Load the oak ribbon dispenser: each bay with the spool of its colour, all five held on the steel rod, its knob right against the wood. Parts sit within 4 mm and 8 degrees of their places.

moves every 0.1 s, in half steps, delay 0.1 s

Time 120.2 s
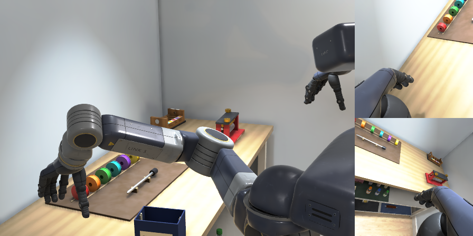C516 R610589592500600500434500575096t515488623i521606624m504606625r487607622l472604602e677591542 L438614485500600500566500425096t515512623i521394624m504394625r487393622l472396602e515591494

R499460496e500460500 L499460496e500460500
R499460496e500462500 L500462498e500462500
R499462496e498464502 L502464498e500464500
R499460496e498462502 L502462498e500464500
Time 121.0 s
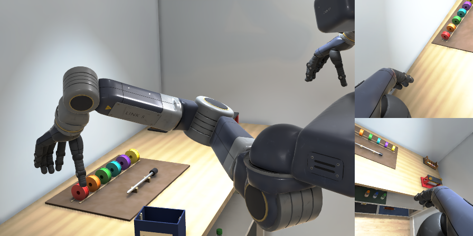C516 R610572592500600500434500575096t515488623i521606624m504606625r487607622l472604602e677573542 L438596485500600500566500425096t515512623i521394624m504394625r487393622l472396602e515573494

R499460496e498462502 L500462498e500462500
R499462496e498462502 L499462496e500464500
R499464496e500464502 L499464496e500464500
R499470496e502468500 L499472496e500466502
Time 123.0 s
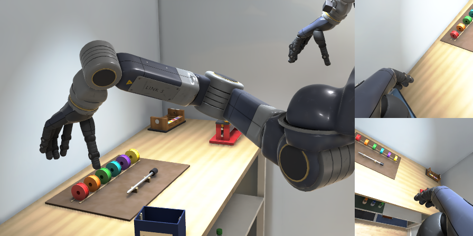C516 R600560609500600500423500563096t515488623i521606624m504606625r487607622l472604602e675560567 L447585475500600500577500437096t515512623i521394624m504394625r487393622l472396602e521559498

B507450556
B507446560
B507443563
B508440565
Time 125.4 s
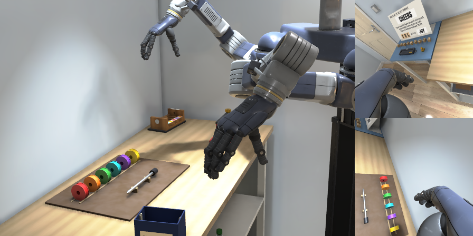C516 R485560659500600500407500463096t515488623i521606624m504606625r487607622l472604602e556559705 L527585461500600500593500537096t515512623i521394624m504394625r487393622l472396602e544559536

B500494506
hold
hold
hold
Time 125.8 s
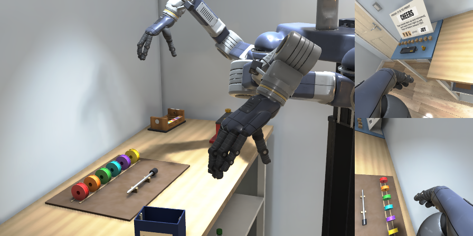C516 R483560659500600500408500462096t515488623i521606624m504606625r487607622l472604602e552559706 L528585461500600500592500538096t515512623i521394624m504394625r487393622l472396602e544559538

hold
hold
Rm500498500
Ri498500500m500481499r500489501l500498501
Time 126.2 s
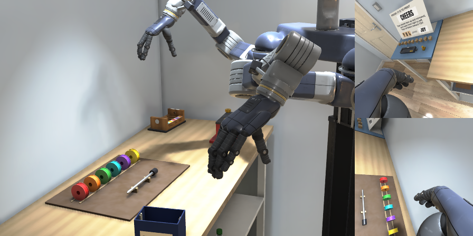C516 R482560659500600500408500462096t515488623i521606624m504606625r487607622l472604602e552560706 L528585461500600500592500538096t515512623i521394624m504394625r487393622l472396602e544559538

Ri496500500m500456485r500458494l502476507
Ri495500500m502444462r502436467l506446496
Rm502458456r503448447l507438468
Ri498500500m502482468r502476456l504462454
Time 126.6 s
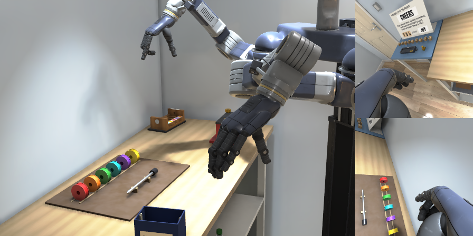C516 R483560659500600500408500462076t515488623i517605624m505553600r488551604l476564606e552560706 L528585461500600500592500538096t515512623i521394624m504394625r487393622l472396602e544559538

Rl502488462
Rm500499494l500500484
Rm500500496r500501495l501500495
R503506510500502500500r500500498
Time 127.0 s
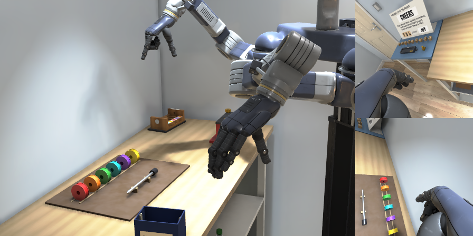C516 R483560659500600500408500462072t515488623i516605624m506544577r490540570l478538561e552560706 L528585461500600500592500538096t515512623i521394624m504394625r487393622l472396602e544559538

R502518530502504502500m500500498r500500498
R501532550504508501500r500500498l500500499
R502542566506512501500r500500498
R499550577508514503500e538534513
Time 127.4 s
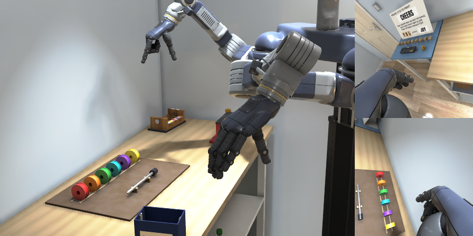C516 R482566667500600502406500466072t515488623i516605624m506544574r490540567l479539560e555563708 L528585461500600500592500538096t515512623i521394624m504394625r487393622l472396602e544559538

R500554583511516505500e544534512
R500554583511520505500e529552506
R500554583511522505500e514564500
R498556583513522504500e507566495
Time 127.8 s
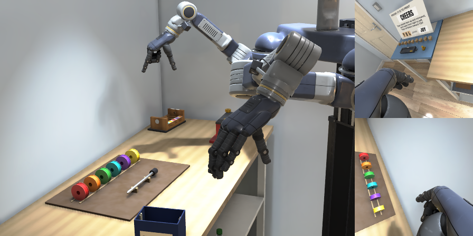C516 R481578686498600509402500479072t515488623i516605624m506544574r490540566l479539559e564573710 L528585461500600500592500538096t515512623i521394624m504394625r487393622l472396602e544560538

R498556583515524504500e507570491
R498556585515526504500e493578483
R498554585515526506500e488582475
R498554583515526506500e486582470
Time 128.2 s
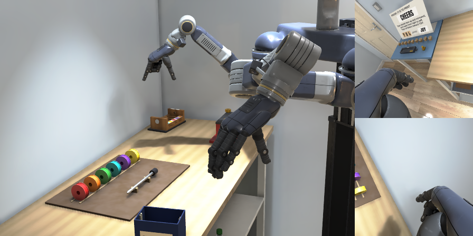C516 R480591706497598519400498498072t515488623i516605624m506544574r490540566l479539559e565589708 L528585461500600500592500538096t515512623i521394624m504394625r487393622l472396602e544559538

R498554583515526506500e481578464
R498556583515526504500e478572461
R496556583517528504500e487556466
R496556583517528506500e491548467
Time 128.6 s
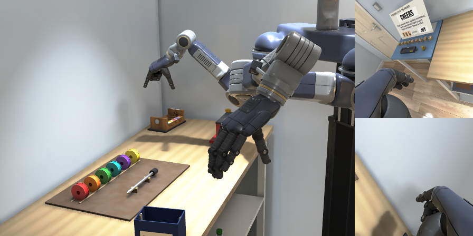C516 R479604725499596530402494517072t515488623i516605624m506544574r490540566l479539559e562606700 L528585461500600500592500538096t515512623i521394624m504394625r487393622l472396602e544559538

R498556585515526506500e491542469
R498556585515524504500
R496554585515524504500
R494556584513522506500
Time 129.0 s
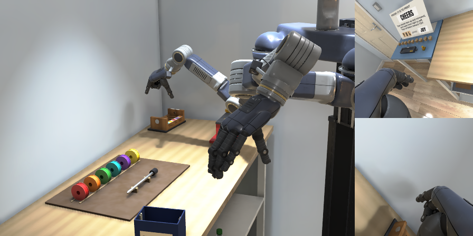C516 R478617745503592539407488535072t515488623i516605624m506544574r490540566l479539559e561615694 L528585461500600500592500538096t515512623i521394624m504394625r487393622l472396602e544559538

R494556584513520506500
R496556585513520504500
R496554585511518505500
R496550581509514505500e483482509
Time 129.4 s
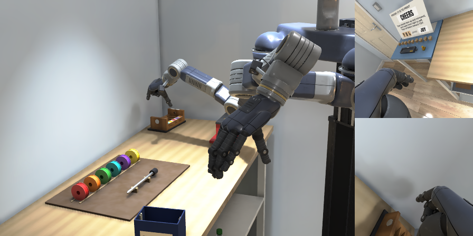C516 R477630764508588546414482548072t515488623i516605624m506544574r490540566l479539559e559616693 L528585461500600500592500538096t515512623i521394624m504394625r487393622l472396602e544559538

R496548573507510503500
R498540557
R500532538503502504500
R499518520
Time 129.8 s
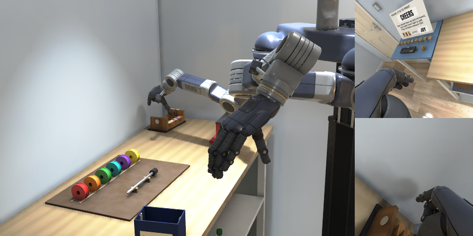C516 R476641779510587548417480553072t515488623i516605624m506544574r490540566l479539559e555612695 L528585461500600500592500538096t515512623i521394624m504394625r487393622l472396602e544559538

R499504506
hold
hold
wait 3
R504496497
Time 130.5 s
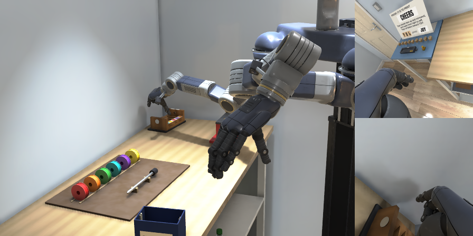C516 R475643781509587549418479553072t515488623i516605624m506544574r490540566l479539559e554611695 L528585461500600500592500538096t515512623i521394624m504394625r487393622l472396602e544559538

R504494497
R504496499
hold
hold
R500510498500498498500
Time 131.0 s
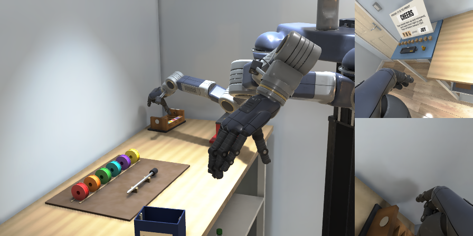C516 R476642781509587549418479553072t515488623i516605624m506544574r490540566l479539559e554611695 L528585461500600500592500538096t515512623i521394624m504394625r487393622l472396602e544559538

R497524496499494496500
R497536496
R500542498500496498500
R502540498
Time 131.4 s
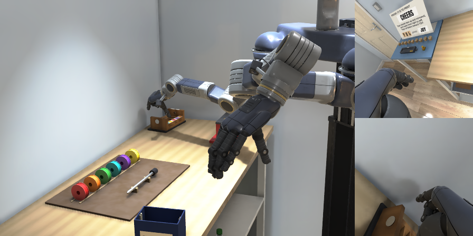C516 R475647780509587549416480551072t515488623i516605624m506544574r490540566l479539559e553611694 L528585461500600500592500538096t515512623i521394624m504394625r487393622l472396602e544559538

R502532498
R502524500
R504516499
R504508497
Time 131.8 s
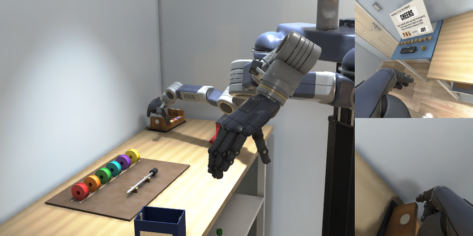C516 R475655780509587549415481550073t515487623i516605624m506544574r490540566l479539559e552612693 L528585461500600500592500538096t515512623i521394624m504394625r487393622l472396602e544559538

hold
hold
hold
R502500500t500505501i500496501
R502502500
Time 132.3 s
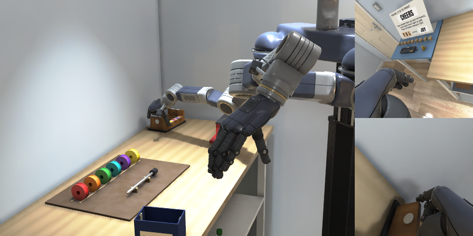C516 R475657780509587549415481550072t515487623i516605624m506544574r490540566l479539559e552613693 L528585461500600500592500538096t515512623i521394624m504394625r487393622l472396602e544559538

Rt500499500
Rt500512503i500488503m500500499r500501499l500501499
Rt500525504i500477504m500500497r500500497l501501498
Rt501536503i501468503l501501497
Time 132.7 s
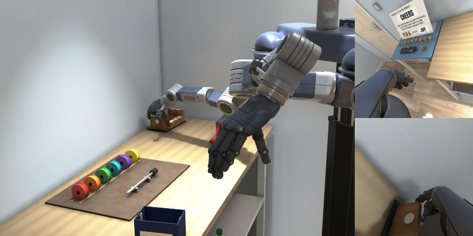C516 R475657780509587549415481550068t515490624i515601625m506544574r490540566l478539559e552613693 L528585461500600500592500538096t515512623i521394624m504394625r487393622l472396602e544559538

Rm500500497r500500497
Rt500532502m500500497r500500497l500500498
Rm500500497r500500497l500500498
R502502500t499531502m500500497r500500497l500500498
R503502493
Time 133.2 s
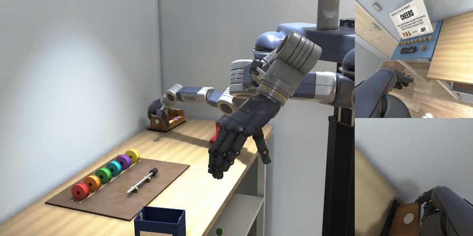C516 R475657780509587549415480550062t516494625i515598626m506544569r490540562l479540555e552613693 L528585461500600500592500538096t515512623i521394624m504394625r487393622l472396602e544559538

R502502486m501500497r500501497l500501498
R502502473
R502502457m500500497r500501497l500501498
R502502443t504529502m500500497r500501498l500501498
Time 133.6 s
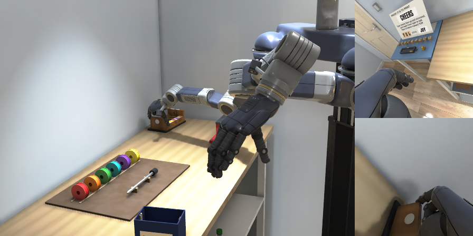C516 R475657779509587549416480550061t512496625i513599625m507544566r490541558l478541553e553615692 L528585462500600500592500538096t515512623i521394624m504394625r487393622l472396602e544559538

R505502439t509526502i501470502m500501498e525534478
R503498439t503517497i501483496r500501499e523532478
R503500437t503536486i504467486m500501499r500502499e518532473
R502500443t499512498i500487498m499499511r500499510l501497509
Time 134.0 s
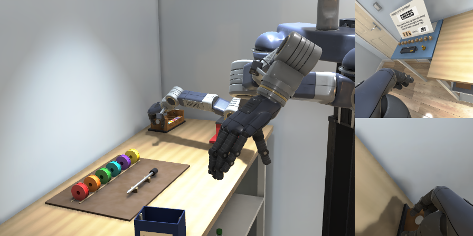C516 R475657765509587549415481550015t516525627i517566627m507545563r490542556l478542551e559623687 L528585461500600500592500538096t515512623i521394624m504394625r487393622l472396602e544559538

R501498467t499500501i500501502
Rt499495502i499504503
Rt499501501i500498501l500500502
Rt499504500i500496500
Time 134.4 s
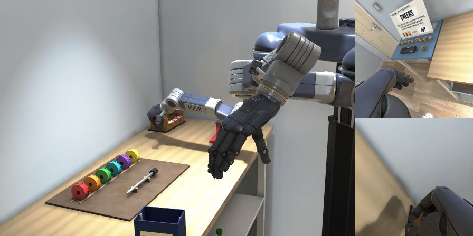C516 R475657758509587549415481550000t515537624i516555625m506543573r490540566l479539560e561627683 L528585461500600500592500538096t515512623i521394624m504394625r487393622l472396602e544559538

Rt500503500i500499500m500500501
Rt500490503i500514503m500501512
Rt500474503i501534503m499513534
Rt500461500i503545500m499544547
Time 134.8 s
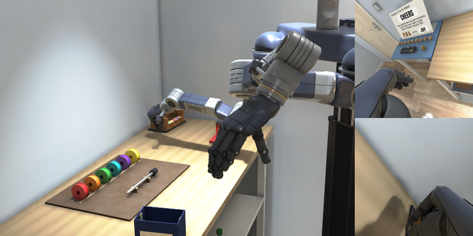C516 R475657758509587549415481550000t515537625i516553626m506543577r490541566l479539560e561626683 L528585461500600500592500538096t515512623i521394624m504394625r487393622l472396602e544559538

Rt501467498i506536498m501557538
Rt500472495m502550517
Ri504513497m501522502
Ri502508498m500509499
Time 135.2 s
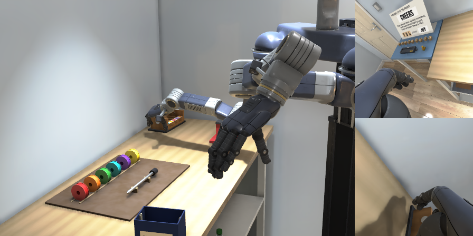C516 R475657758509587549415481550086t515497625i521598627m506597626r490541566l479539560e560626683 L528585461500600500592500538096t515512623i521394624m504394625r487393622l472396602e544559538

Rt500496499
Rm500503500
hold
hold
hold
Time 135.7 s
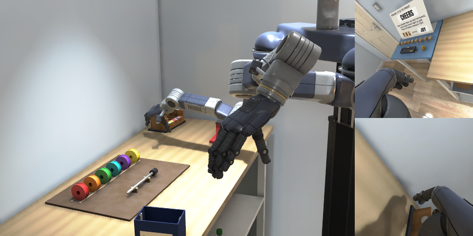C516 R475657758509587549415481550096t515487623i523604625m506606626r490541566l479539560e560626683 L528585461500600500592500538096t515512623i521394624m504394625r487393622l472396602e544559538

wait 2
R504484501499506506500t500513502i501493501m500493500
R505470505495514511500t500517502i501488501m500488500
R505468507492520515500t500515501m500489500
R505472505491524520500t500510500m500489500
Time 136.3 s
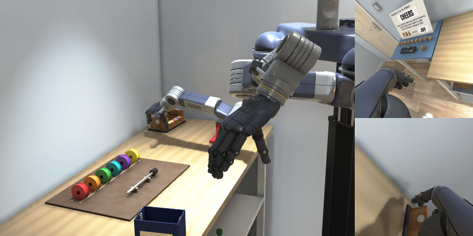C516 R475654759508588546420478556080t515501625i524594627m506597626r490541566l479539560e560626683 L528585461500600500592500538096t515512623i521394624m504394625r487393622l472396602e544559538

R505476505491526522500t500510500i500494499m500488500
R505478505491526522500t500511500i500491500m500488500
R505480505491526522500t500504500i500490500m500488500
R507482507491526522500t500503500i500490500m500495500
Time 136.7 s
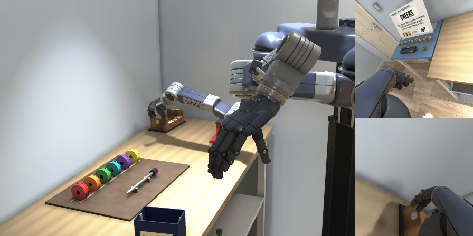C516 R475649760501592538437471572056t515513625i524585626m506583626r490541566l479539560e558626682 L528585461500600500592500538096t515512623i521394624m504394625r487393622l472396602e544559538

R507482507491526522500t500502500i500497500m500496500
R505482507491526522500i500496500
R505482509491526522500t500499500
R507484509491526522500t500505499i499495499m500496499r500500499l500500499
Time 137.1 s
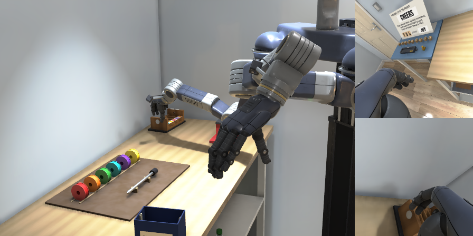C516 R476646762493595532458468585048t515515625i524579626m506578626r490541566l479539560e555626681 L528585461500600500592500538096t515512623i521394624m504394625r487393622l472396602e544559538

R507486509491526522500t500501500i500499500m501500500r500499500l500501500
R510488511491528520500i500501500
R508490511491526520500t500499500i500502500
R508490511491526522500
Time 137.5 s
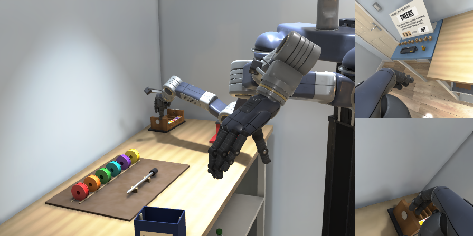C516 R477643764484595527482470594046t515516625i524577626m507577626r490540566l478539560e552625681 L528585461500600500592500538096t515512623i521394624m504394625r487393622l472396602e544559538

R508492513491526522500r500501500e493492505
R508492513491526522500
R510494515491526522500l500499500
R510496515491526522500
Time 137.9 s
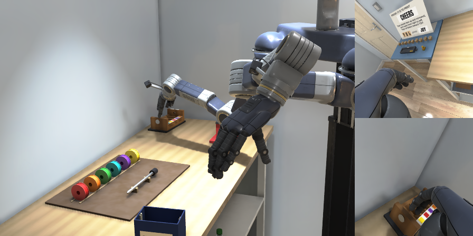C516 R478642767473593524506476597046t515516624i524577625m507578626r490540566l478540560e550623682 L528585461500600500592500538096t515512623i521394624m504394625r487393622l472396602e544559538

R508498515489526522500
R508498515491526522500
R511502517491526522500
R511502519491526522500
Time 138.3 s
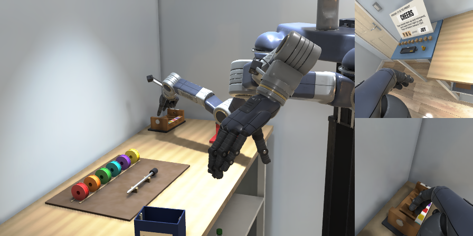C516 R479642771463590524529487595046t515516624i524577625m507578626r490540566l478539560e548622682 L528585461500600500592500538096t515512623i521394624m504394625r487393622l472396602e544559538

R511502521491526520500
R511504523491524520500
R511508519494516513500
R508510515
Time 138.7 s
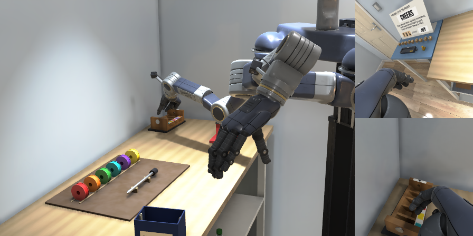C516 R480643776454585525547499588046t515516624i524577625m507578626r490540566l478539560e545619683 L528585461500600500592500538096t515512623i521394624m504394625r487393622l472396602e544559538

R507508507
R504500501
hold
hold
R504514497t500504500i500496500m499495500
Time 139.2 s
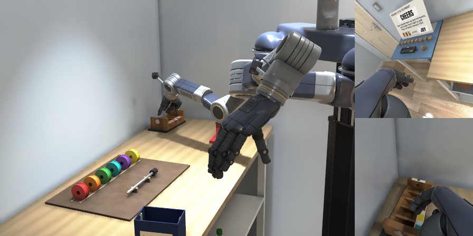C516 R481645777454585525548500588046t515516624i524577625m507578626r490540566l478539560e545618684 L528585461500600500592500538096t515512623i521394624m504394625r487393622l472396602e544559538

R505532495t500505500i500495500
R507538495t500505500i500495500m500494500
R507534495500500502500t500504500i500495500m500494500
R508526497t500504500i500495500m500494500
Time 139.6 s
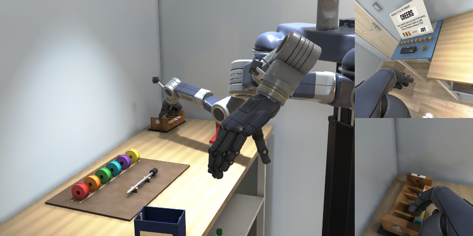C516 R481651777454585525548500588038t515520624i523573625m506573626r490540566l478539560e546620683 L528585461500600500592500538096t515512623i521394624m504394625r487393622l472396602e544559538

R508518497t500504500i500495500m500494500
R504508497t500504500i500495500m500494500
Rt500504500i500495500m500494500
R502500500t500504500i500495500m500494500
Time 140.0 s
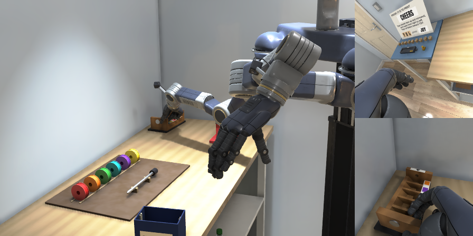C516 R482655776453585525548500588027t515525624i524567625m506565626r490540566l478539560e547622682 L528585461500600500592500538096t515512623i521394624m504394625r487393622l472396602e544559538

Rt500505500i500495500m500494500
Rt500505500i500495500m500494500
Rt500505500i500494500m500494500
R502496498t500505500i500494500m500499499
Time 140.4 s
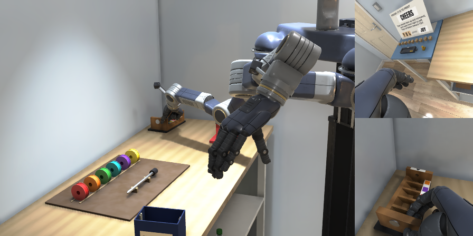C516 R482656776453585525548500588015t515530624i524561626m506559626r490540566l478539560e547621682 L528585461500600500592500538096t515512623i521394624m504394625r487393622l472396602e544559538

Rt499500500i500494500
Rt500506498i500497498m500494497
Rt502518494i498491496m499488495r500500497l501501498
R501498494t503528489i497486494m499484493
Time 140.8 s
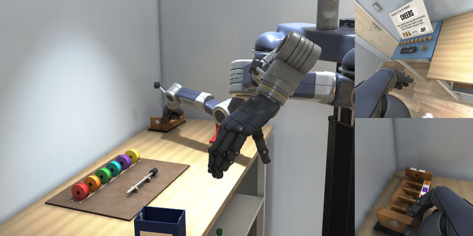C516 R482655776453585526548500588011t515531625i524557626m506558626r490540566l478539560e547621682 L528585461500600500592500538096t515512623i521394624m504394625r487393622l472396602e544559538

R500496488t504531487i497485494m499483492r500500497l501501497
R501498480t503529487i497484493r500500497l501500497
R498496472m496482491
R497496464m494481490r500500497l500500498
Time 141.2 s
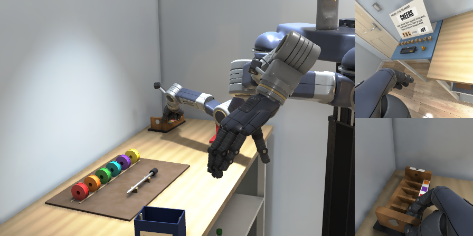C516 R482656775454585526548500588008t517535624i525558626m511558626r490541563l479540557e547623681 L528585462500600500592500538096t515512623i521394624m504394625r487393622l472396602e544559538

R498496460r500500497l500500498e510516484
R497496454e512518482
R497496450t502528488r500501497l500501498e509522478
R496496444
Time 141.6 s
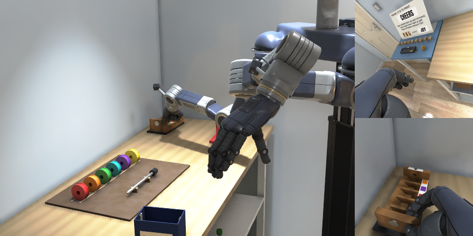C516 R482656768454585526548500588008t517535624i526557626m510558626r491540559l479540554e550626677 L528585461500600500592500538096t515512623i521394624m504394625r487393622l472396602e544559538

R495496440
R495496436t503528487m494480489r499501498l500501498
R496496434
R496496434
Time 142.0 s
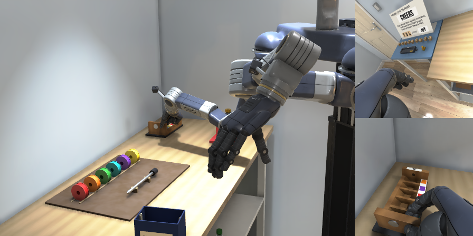C516 R481656756454585526548500588008t516535624i526557626m510558626r490541557l479541552e552632671 L528585461500600500592500538096t515512623i521394624m504394625r487393622l472396602e544559538

R496496434
R494496434
R494498434
R494498434t505527488r500501500
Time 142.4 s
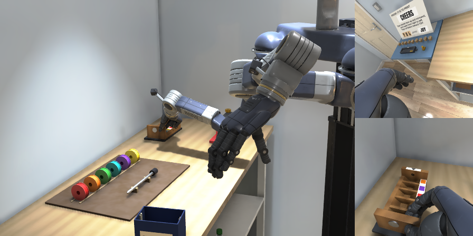C516 R480656743454585526548500588008t516535624i526557626m509558626r490542556l478541551e554636664 L528585461500600500592500538096t515512623i521394624m504394625r487393622l472396602e544559538

R496496434
R496496434
R496498434e510508482
R496498434e510508484
